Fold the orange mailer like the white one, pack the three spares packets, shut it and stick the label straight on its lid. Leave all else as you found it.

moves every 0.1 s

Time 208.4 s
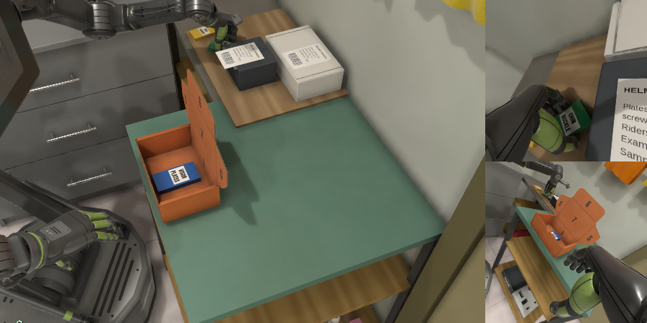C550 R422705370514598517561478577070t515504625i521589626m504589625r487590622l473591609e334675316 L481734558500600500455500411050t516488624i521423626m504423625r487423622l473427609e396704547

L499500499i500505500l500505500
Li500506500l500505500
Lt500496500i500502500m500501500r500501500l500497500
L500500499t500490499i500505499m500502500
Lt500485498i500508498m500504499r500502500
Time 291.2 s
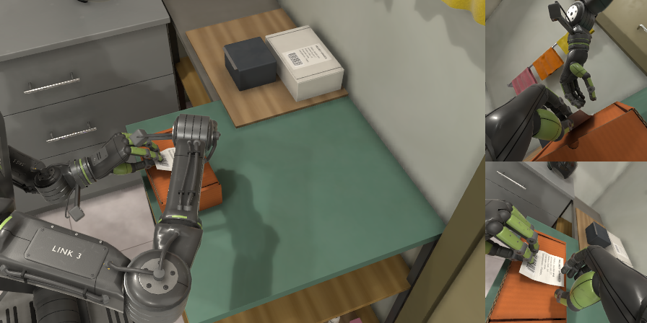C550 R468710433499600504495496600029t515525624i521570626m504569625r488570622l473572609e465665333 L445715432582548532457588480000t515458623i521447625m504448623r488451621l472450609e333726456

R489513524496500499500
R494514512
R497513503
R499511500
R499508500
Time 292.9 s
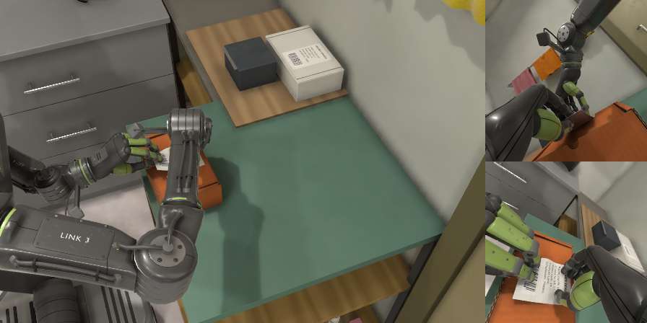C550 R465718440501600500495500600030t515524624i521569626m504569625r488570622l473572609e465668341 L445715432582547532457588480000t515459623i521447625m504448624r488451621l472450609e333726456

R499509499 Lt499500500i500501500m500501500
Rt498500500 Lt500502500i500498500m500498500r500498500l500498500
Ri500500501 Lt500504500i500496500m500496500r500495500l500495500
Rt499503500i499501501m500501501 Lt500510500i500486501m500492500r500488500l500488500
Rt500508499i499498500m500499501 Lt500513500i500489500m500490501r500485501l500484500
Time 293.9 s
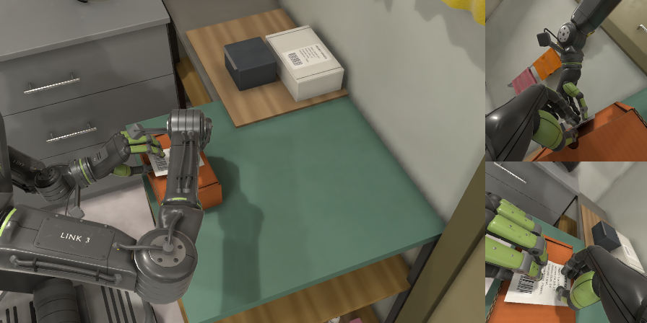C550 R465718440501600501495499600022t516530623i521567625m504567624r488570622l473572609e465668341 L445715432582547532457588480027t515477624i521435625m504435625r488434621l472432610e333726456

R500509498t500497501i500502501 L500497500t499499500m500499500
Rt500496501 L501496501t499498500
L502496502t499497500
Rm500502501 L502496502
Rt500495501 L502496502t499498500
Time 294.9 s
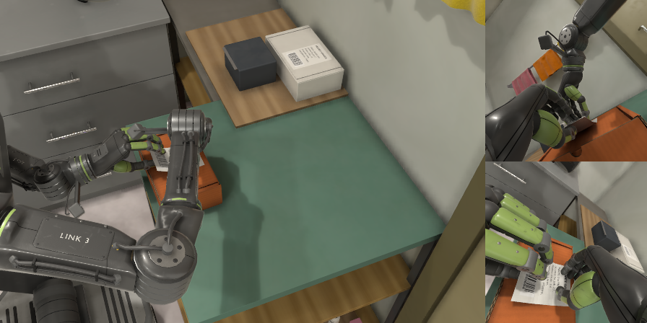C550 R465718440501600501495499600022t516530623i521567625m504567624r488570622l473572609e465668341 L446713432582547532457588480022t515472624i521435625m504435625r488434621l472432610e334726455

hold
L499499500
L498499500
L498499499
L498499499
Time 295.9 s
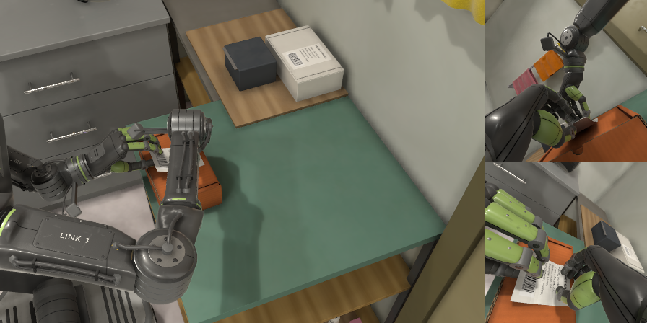C550 R465718441501600501495499600022t516530623i521567625m504567624r488570622l473572609e465668341 L445713432582547532457588480022t515472625i521435625m504435625r488434621l472432610e333726455

hold
hold
L501500500
hold
L501500501
L501500501
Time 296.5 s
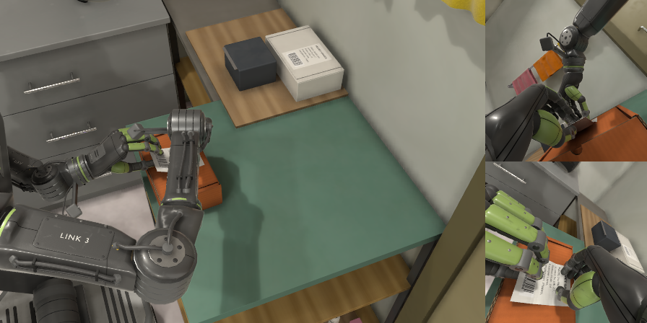C550 R465718440501600501495499600022t516530623i521567625m504567624r488570622l473572609e465668341 L445713432582547532457588480022t515472625i521435625m504435625r488434621l472432610e333726455

hold
hold
L498500499
L495500498
L493500498
L492499497
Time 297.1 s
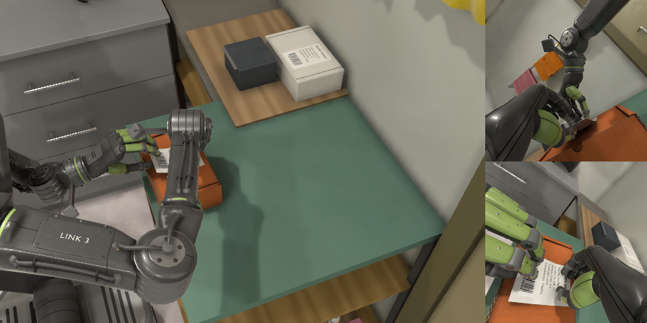C550 R465718440501600501495499600022t516530623i521567625m504567624r488570622l473572609e465668341 L443713431582547532457588480022t515472625i521435625m504435625r488434621l472432610e331726455

L489498495
L485497495
L482495499500497499500
R499508498 L482493505501493498500
R499501497 L484490513501489497500
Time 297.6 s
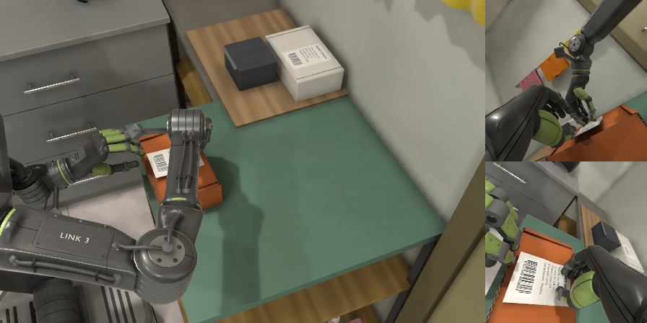C550 R465718440501600501495499600022t515530623i521567625m504567624r488570622l473572609e465668341 L434711430581546536459589478022t515472625i521435625m504435625r488434621l472432610e325724454

R496493496 L486487520501486497500
R486490493 L486486523502485496500
R478492490t500498500 L485486524502485496500
R481502491 L485486523502485496500
R489509496 L487486521502486496500
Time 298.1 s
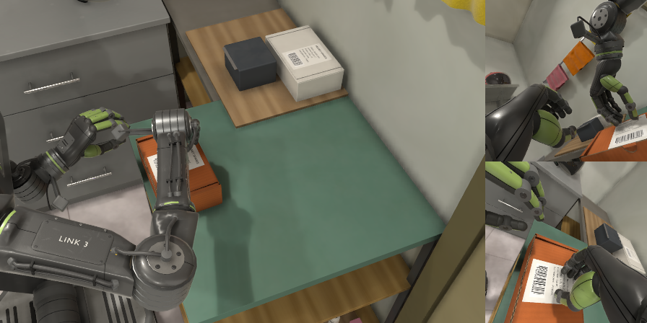C550 R458716437500600500495500600029t515525624i521569625m504569625r488570622l473572609e465668337 L426703443572539558473592472022t515472625i521435625m504435625r488434621l472432610e322723450

R496510499 L492491514501491497500
R499507500
R499503500
R498499499m500502501
R493494496
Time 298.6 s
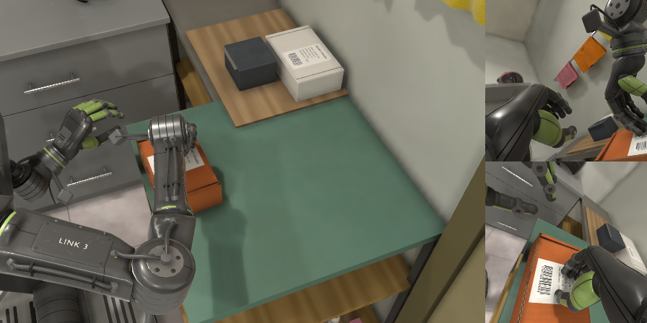C550 R456718436500600500495500600030t515524624i521569625m504569625r488570622l473572609e464669337 L424701447568537564477593470022t515471625i521435625m504435625r488434621l472432610e322723449

R487490494
R482495492
R481503492
R488508495e499501497
R496509499e499502499
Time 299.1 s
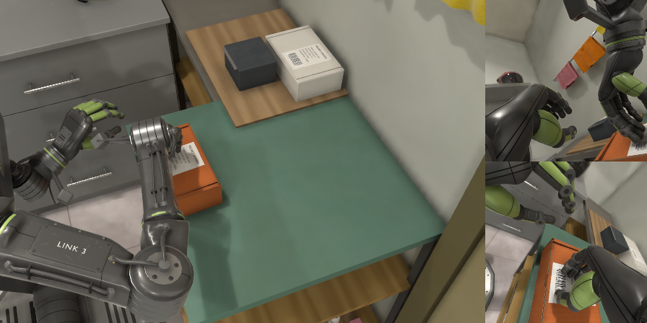C550 R449718433500600500495500600030t515524624i521569625m504570626r488570622l473572609e464669334 L424701446568537564477593471022t515471625i521435625m504435625r488434621l472432610e322723449

R500506501
R500502500
R500492499m500501501
R501481498
R505473494501502500500
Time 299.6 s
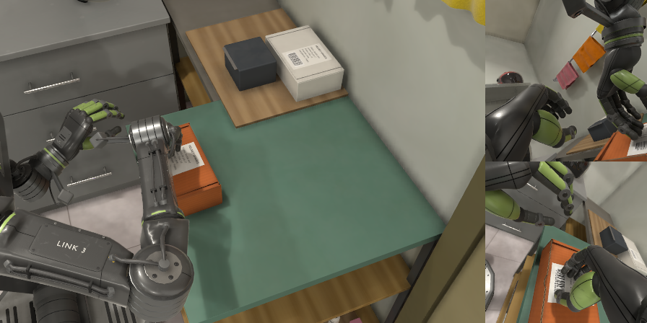C550 R449715433500600500495500600030t515524624i521569625m504570626r488570622l473572609e464667334 L424701447568537564477593471022t515471625i521435625m504435625r488434621l472432610e322723449

R510474485503504500500
R518480471505506500500
R525486459507508500500
R529490454508510500500
R529491453508510500500
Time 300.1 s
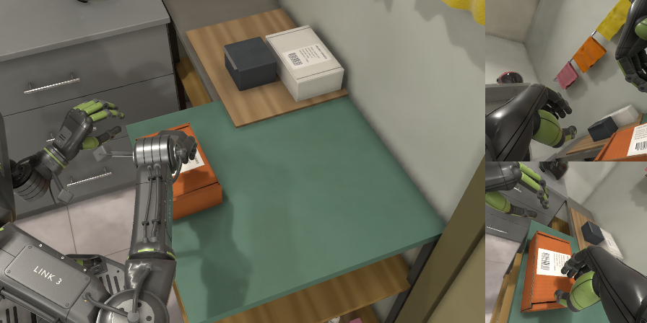C550 R460705416501599511508489599030t515524624i521569625m504570626r488570622l473572609e457663311 L424701446568537564477593471022t515471625i521435625m504435625r488434621l472432610e322723449

R529490454507510499500
R528491458507510499500
R517495475504506500500
hold
hold
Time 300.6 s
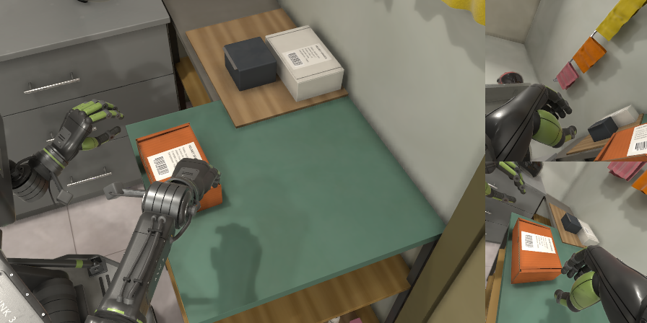C550 R470702398504598521521479596030t515524624i521569625m504570626r488570622l473572609e444659293 L424701446568537564477593471022t515471625i521435625m504435625r488434621l472432610e322723449

R500500502
R500499501500500500500
hold
hold
hold
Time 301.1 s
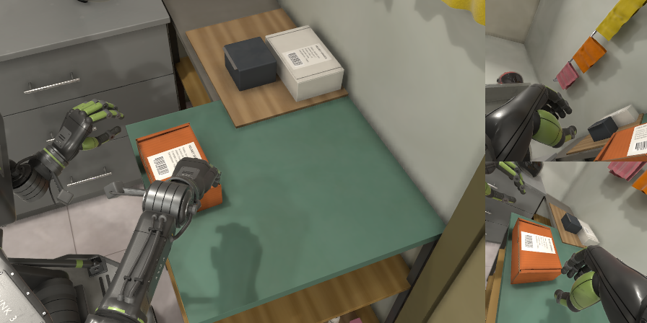C550 R471702398504598521521479596030t515524624i521569625m504570626r488570622l473572609e444658293 L424701446568537564477593471022t515471625i521435625m504435625r488434621l472432610e322723449

L499499501
hold
hold
hold
hold
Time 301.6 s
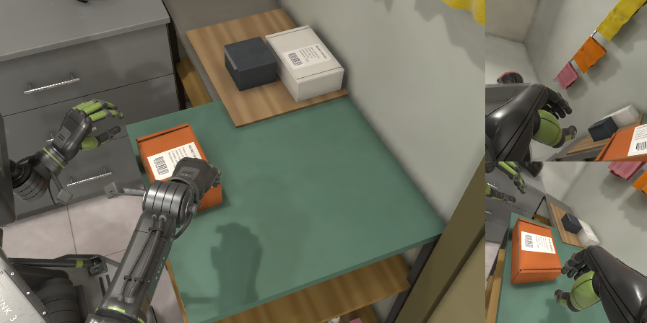C550 R471702398504598521520479596030t515524624i521569625m504570626r488570622l473572609e444659293 L424701446568537564477593471022t515471625i521435625m504435625r488434621l472432610e322723449

done
